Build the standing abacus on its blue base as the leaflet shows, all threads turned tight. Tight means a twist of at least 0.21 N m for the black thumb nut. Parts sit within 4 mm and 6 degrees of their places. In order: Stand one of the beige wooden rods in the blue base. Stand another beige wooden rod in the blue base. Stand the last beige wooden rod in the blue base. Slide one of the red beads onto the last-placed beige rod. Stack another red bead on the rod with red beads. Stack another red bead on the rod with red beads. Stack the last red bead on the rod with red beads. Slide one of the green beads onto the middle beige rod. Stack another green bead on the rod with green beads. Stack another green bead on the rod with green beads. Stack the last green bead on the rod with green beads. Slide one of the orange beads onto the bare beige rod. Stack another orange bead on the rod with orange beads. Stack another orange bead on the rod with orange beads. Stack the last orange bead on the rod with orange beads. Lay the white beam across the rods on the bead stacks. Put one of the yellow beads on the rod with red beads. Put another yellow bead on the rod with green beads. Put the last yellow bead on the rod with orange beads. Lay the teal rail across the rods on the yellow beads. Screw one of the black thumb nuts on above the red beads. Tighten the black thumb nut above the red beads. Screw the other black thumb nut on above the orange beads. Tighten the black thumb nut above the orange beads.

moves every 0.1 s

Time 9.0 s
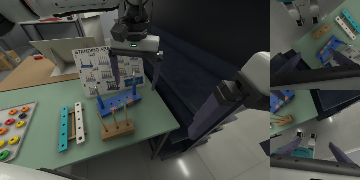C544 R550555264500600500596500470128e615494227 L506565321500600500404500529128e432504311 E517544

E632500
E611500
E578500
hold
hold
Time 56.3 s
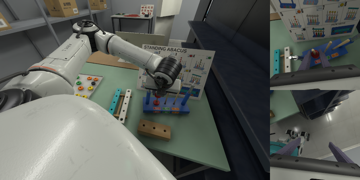C544 R591555199500600500570500428128e595522132 L531601343512587548597500476034e457527345 E546544

L500534500
L500523499500500500510
L500511499500500500506
hold
L500500500
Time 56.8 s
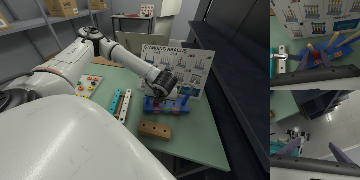C544 R591554199500600500570500428128e595522133 L530609343512587549597500476042e459532346 E546544

hold
hold
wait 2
L500480500
L500459500
L500449500
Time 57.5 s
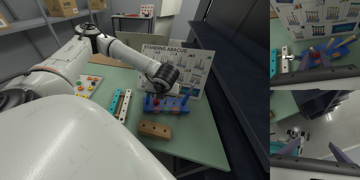C544 R591554199500600500570500428128e595522132 L531600343512587549597500476040e457528345 E546544

L500447500e494474496
L500446501e495473495
L498446502500500500504e493477495
L488452508e483482495
L476461515
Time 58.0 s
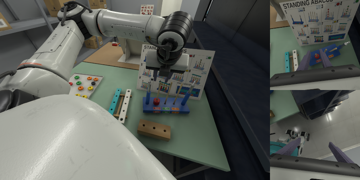C544 R590555199500600500570500428128e595522133 L528572344513587548597500476040e451516343 E546544

L465474523
L458485527
L453493528
L452499526
L451505523
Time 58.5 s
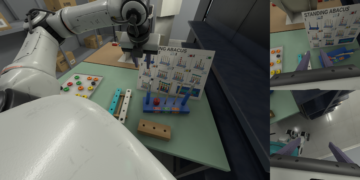C544 R591555199500600500570500428128e595522132 L505564358513587548597499475044e425522339 E546544

L450509520
L449513517
L449517514500499501500
L450519513
L451519512
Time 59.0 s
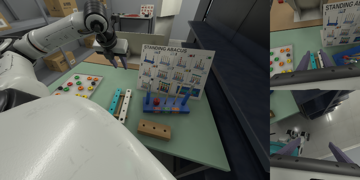C544 R591555199500600500570500428128e595522132 L478571367513587548597499476044e399538324 E546544

L450519512e468530461
L450519512
L450520512
L449520512
L450519512e486519462
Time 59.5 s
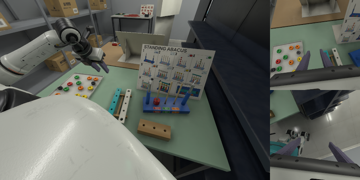C544 R591554199500600500570500428128e595521133 L453581373513587548597499476044e384551301 E546544

L450519512e490518465
L450520512e493514469
L450520512e495510474
L450519512e496508477
L450520512501500501500e498507482
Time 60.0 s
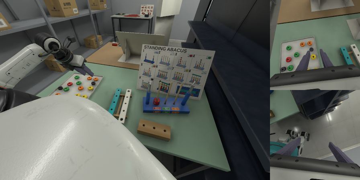C544 R591555199500600500570500428128e595522132 L422593380513587548597499476044e381559285 E546544

L450520512e499506486
L450519512e500505492
L450519512e501504496
L451519512e501503500
L452519512e501501505
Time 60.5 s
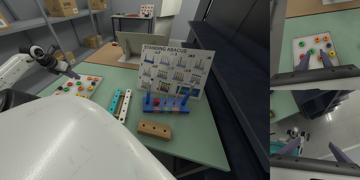C544 R591555199500600500570500428128e595522132 L395604387513587548597499476044e381561281 E546544

L454518511e502502508
L464513509e502501509
L476509506e501500507
L489504504e501500504
hold
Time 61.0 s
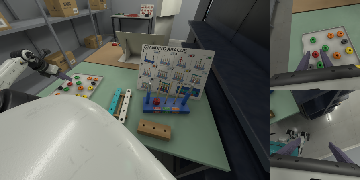C544 R591554199500600500570500428128e595521132 L378611391513586549597499476044e381562284 E546544

hold
L500500499
L500502499
L500511500
L500521501499500500500
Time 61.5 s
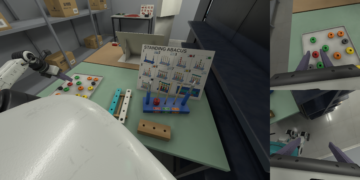C544 R591555199500600500570500428128e595522133 L378613391512586549597500476044e382563284 E546544

L499522501
L500517500
L500509499
hold
hold
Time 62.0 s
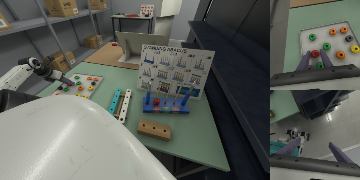C544 R591555199500600500570500428128e595522132 L378620391512587548597500476044e382564284 E546544

L500500500500501500460
L500500500500501500460
L500500501500500500460
hold
L500500500500500500490
L500500500500500500490
L500500500500500500490
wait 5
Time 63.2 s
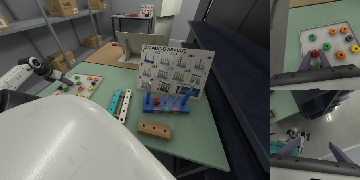C544 R591555199500600500570500428128e595522132 L378620391513587548597500475034e382564285 E546544

L507482498e499499497
L516466496e497495495
L530468492e496494492
L543478488500500500500e497497490
L549483487e498499491
